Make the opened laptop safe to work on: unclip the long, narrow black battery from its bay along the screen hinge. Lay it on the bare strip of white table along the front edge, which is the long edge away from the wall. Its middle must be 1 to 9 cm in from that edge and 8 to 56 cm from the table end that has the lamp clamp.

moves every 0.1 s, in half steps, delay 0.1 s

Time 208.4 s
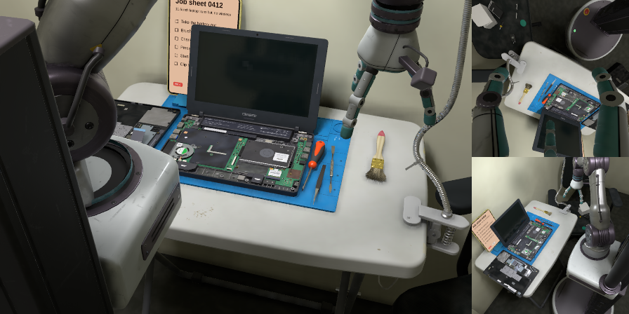C539 R547599399500600500404500529119t500431623i559534623m441534623e500515380

hold
R500504500
R500518500e500518500
R498536500e500536500
R498548500e500544500
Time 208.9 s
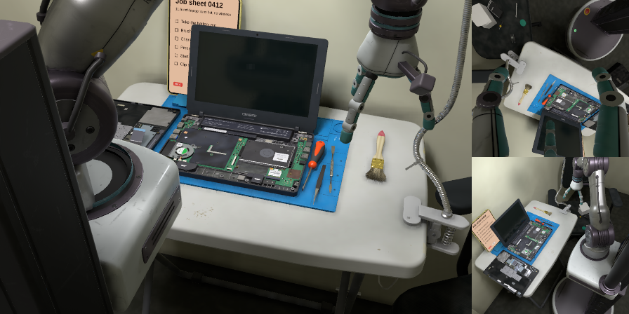C539 R547603399499600500404500529119t500431623i559534623m441534623e501519380

R500548500e502544500
R500546500e502542500
R500540500e500540500
R500534500e498538500
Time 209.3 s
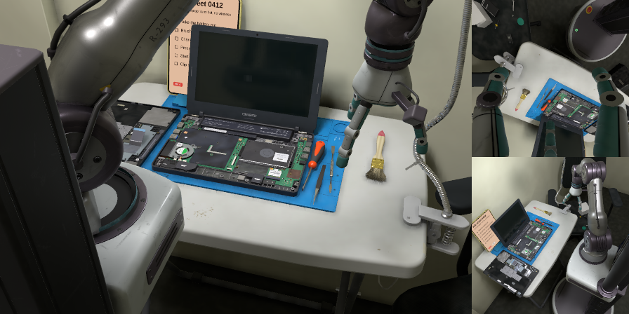C539 R547613399499600500404500529119t500431623i559534623m441534623e501529380

R500522500e494532499
hold
hold
hold
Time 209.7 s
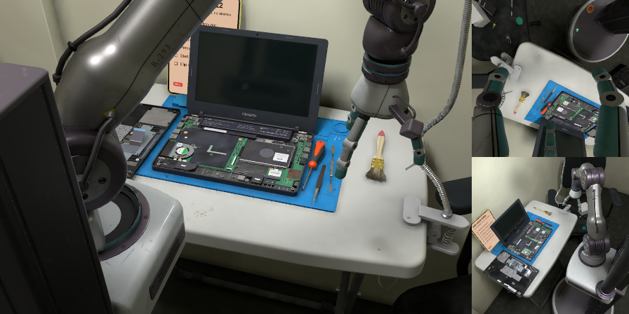C539 R547616399500600500404500529119t500431623i559534623m441534623e500533380

hold
hold
R485510521500516500500t500508500i492495500m508495500
R469518546500532498500t500512500i490494500m510494500
R453528571500542498500t500511500i490495500m509495500
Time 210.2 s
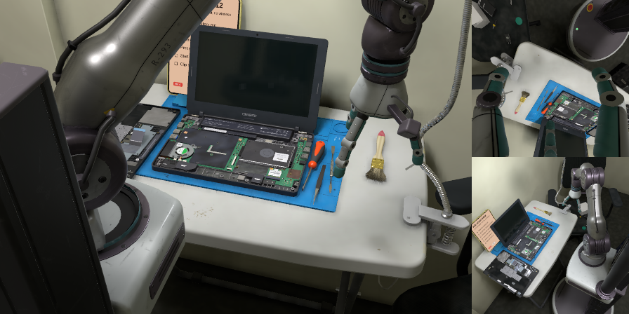C539 R546617400499600500406500533119t500433623i558533624m443533624e500533381

R441536589502550498500t500508499i491495499m509495499
R434540600502556498500t500506500i491495500m509495500
R432540602504560499500t500505500i490494500m510495500
R432540602504564499500t500506500i490494500m510494500
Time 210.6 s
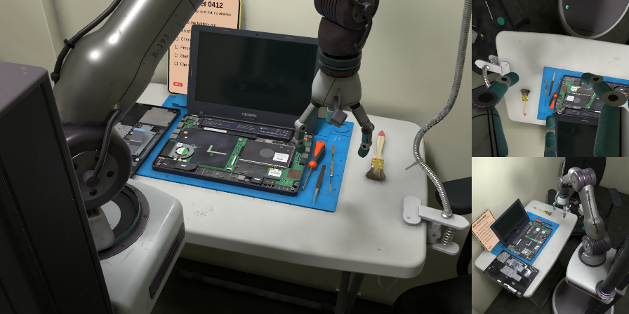C539 R534624419501600501424500565091t500446623i545526623m455526623e496534391

R430540603506566499500t500507500i490494500m510494500
R432540604506566499500t500508500i496498500m504498500
R432540604506566501500t500508500i496498500m504498500
R432542604506564501500t500508500m503498500
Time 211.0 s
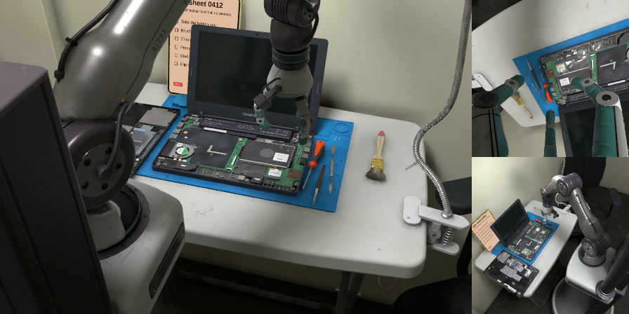C539 R518634444503600503469498595069t500455623i534520623m465520623e489542409

R432542604508560502500t500499500i495497499m505497499
R437540597508554502500t500512498i480489495m520489495
R447540591505548503500t500505499i495497499m505497499
R468542577503536503500t500517497i486492496m514492496
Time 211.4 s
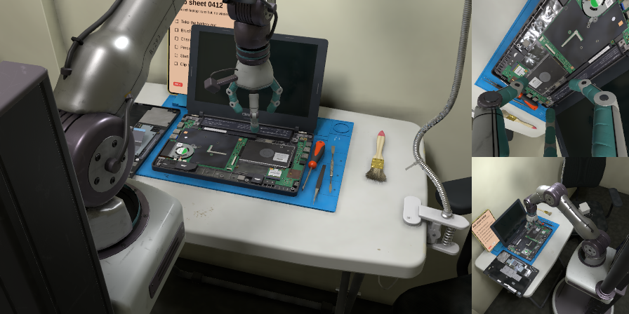C539 R504643465503600506512494599047t500464623i524514621m476514621e482555422

R490544561504524501500t500497501i510506502m490506502
R504538544504514499500
R508528530
R507514516
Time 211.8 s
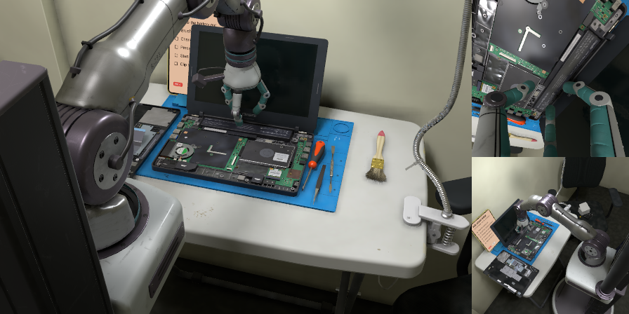C539 R502651477503600506528493596050t500466623i527515622m473515622e481566427

hold
hold
hold
hold
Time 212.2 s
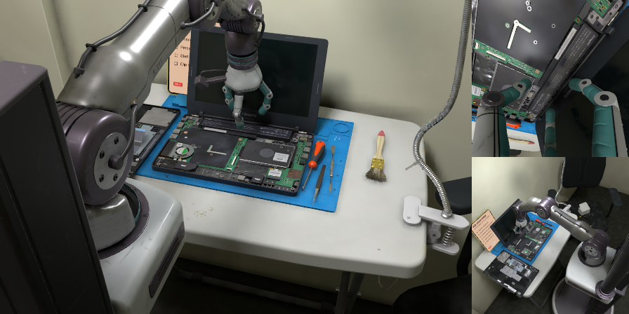C539 R502653479503600507528492596060t500463623i532518623m468518623e482570428

R500500498500500500500
R500502498
R505512503
R510524508
R510530510
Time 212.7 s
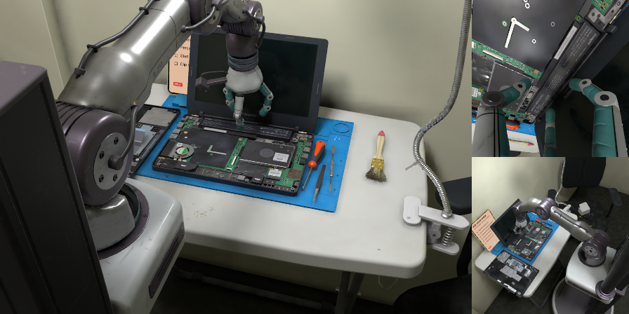C539 R503655480503600507528493596060t500463623i532518623m468518623e482571429

R508528508
R507524506
R503522503
R503516503
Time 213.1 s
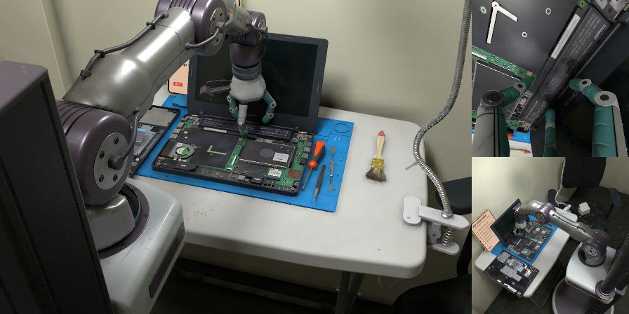C539 R504661482503600507528493596060t500463623i532518623m468518623e483580430

R502512502
R502508500
R502510500
hold
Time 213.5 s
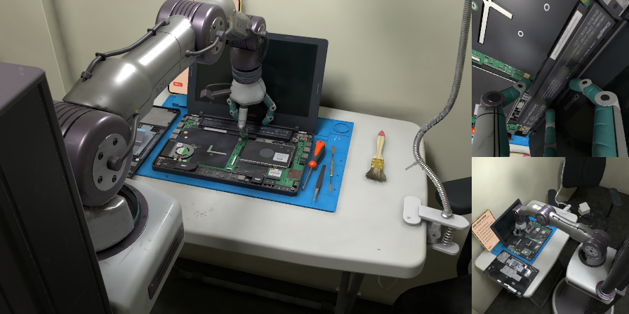C539 R504663482503600507528492596059t500463623i531518622m469518623e483584430

hold
hold
Rt500509500
Rt500515503i501501502
Rt500522498
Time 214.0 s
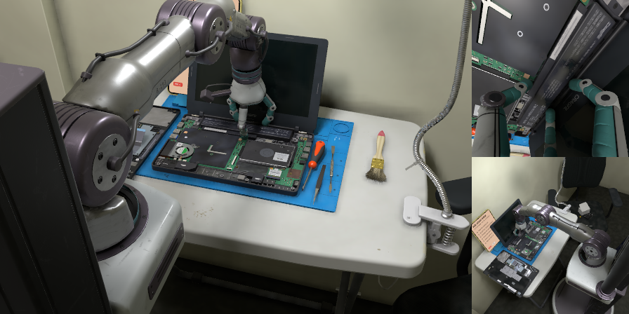C539 R504663482503600508528492596056t500467624i531518622m469518623e483584430

Rt500524495
Rt500528491
Rt500527490
Rt500526489
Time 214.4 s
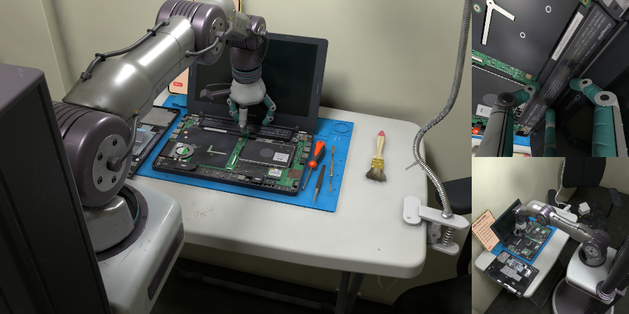C539 R504663482503600507528493596052t500477625i532519623m468519623e483584430

hold
hold
R502506500502498498500
R501500496505498497500
R501496496
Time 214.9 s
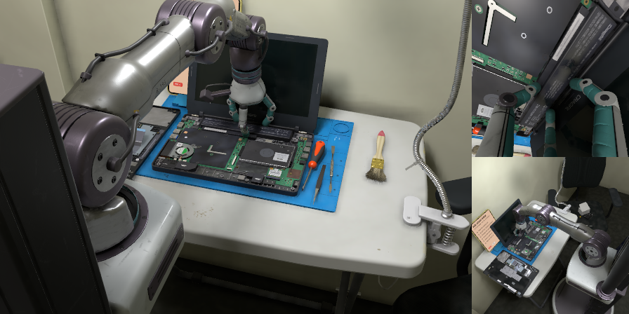C539 R504663482503600507528492596052t500477625i533519623m468519623e483583430

R500494498i499499500
R502490498
R502484498
R500476498
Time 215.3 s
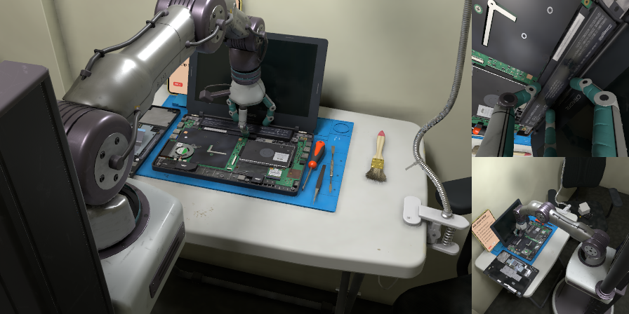C539 R504662482504600508528491596053t500478625i533519624m466519623e483578429

R499476496500500500500
R498470489498500502500
R499466485
R500474490498500502500
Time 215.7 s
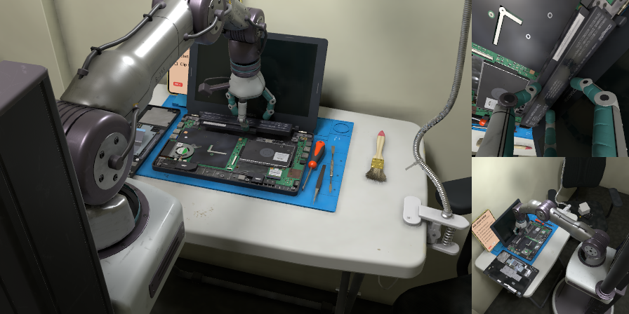C539 R504656480503600508528492596053t500478625i533519624m466520623e482572429

hold
hold
hold
hold
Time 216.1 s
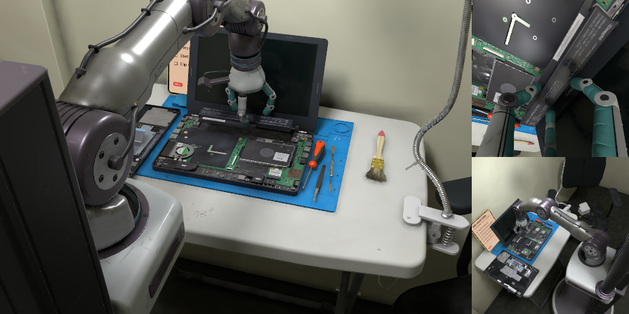C539 R504654480503600507528493596053t500478625i533519624m466520623e482572428

hold
R501496496
hold
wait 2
R493492476
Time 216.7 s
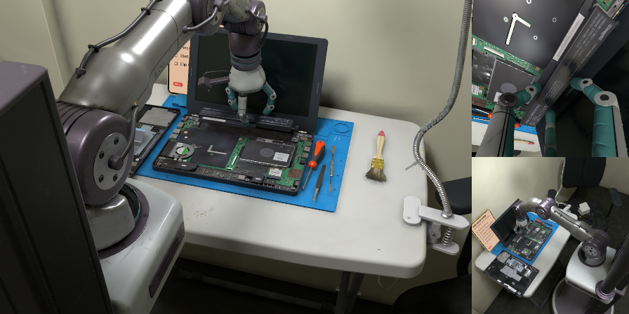C539 R504654479503600507528493596053t500478625i533519624m466520623e483572428

R486486452
R480480426
R474480408
R471488401
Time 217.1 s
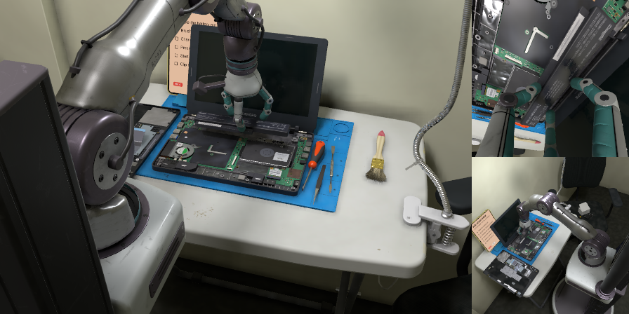C539 R501652470503600507528492596053t500478625i534519624m466520623e482560425

R469496399
R470500397
R472502397
R472502397
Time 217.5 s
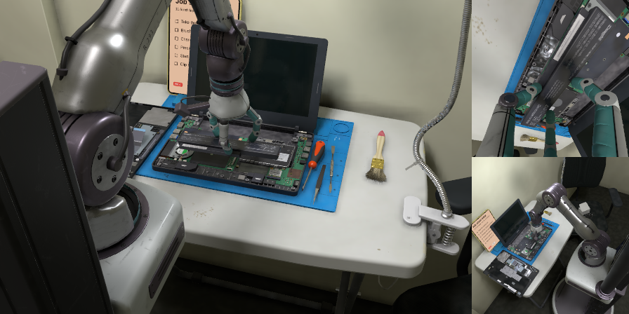C539 R494651446504600507528492596048t500487622i534520624m465520623e480543415

R471508401498500500500
R477522419
R483536437
R487540456
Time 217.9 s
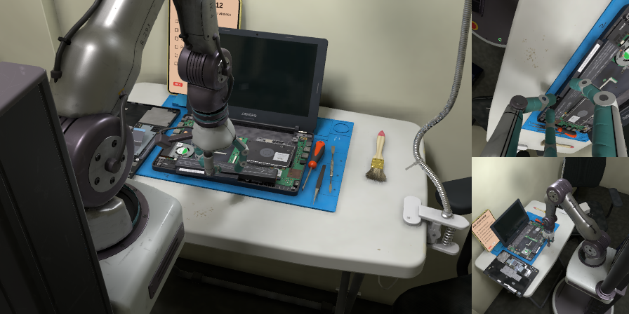C539 R488654427504600507528492596037t500502614i532518624m468519623e482543414

R492538472
R498532483
R501524494
R502514498
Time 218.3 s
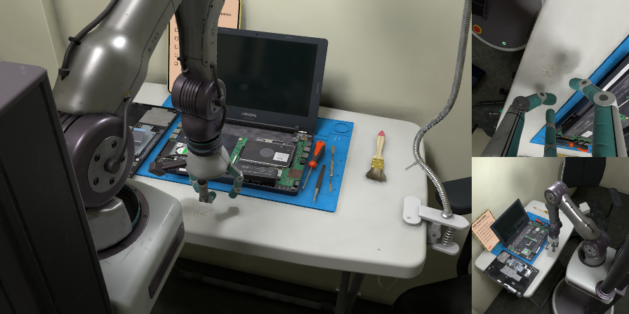C539 R486662422504600507528492596037t500502614i532518624m468519623e484548417

R500508498
R500506498
R500502500
hold
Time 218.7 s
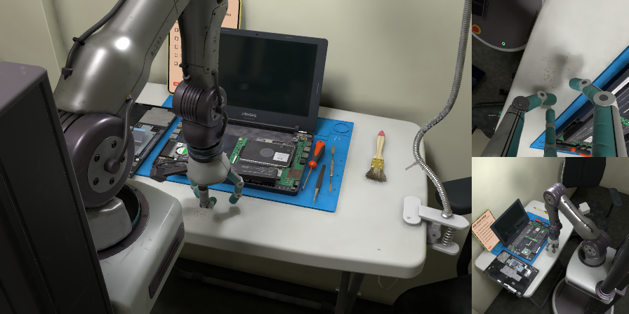C539 R487664422504600507528493596038t500502614i532518624m468519623e485550418

hold
R505476503t500486506i491495500m509495500
R511452513498498502500t500460509i502501499m499501500
R523438528496496501500i506503499m495503500
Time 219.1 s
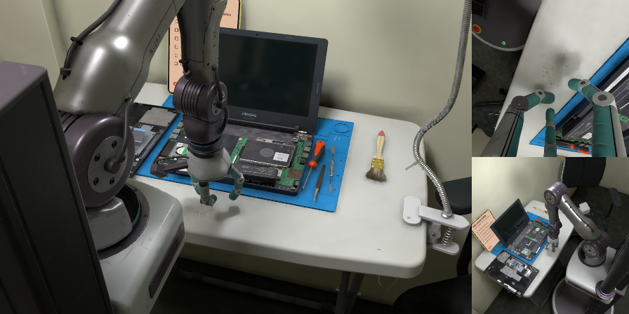C539 R488659423503600506527493596039t500488620i528516624m472516623e484545415

R535434543496496501500t500473503
R547456558495496503500t500488499i505503500
R553486565495496503500t500494499
R552500563496496501500
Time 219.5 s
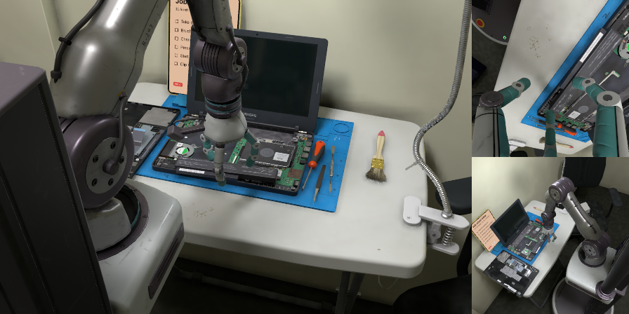C539 R495650433502600503525497597067t500461623i536521623m465520623e483540411

R543500553498496502500t500498500
R532500538498496502500
R523500526
R511500513500498500500
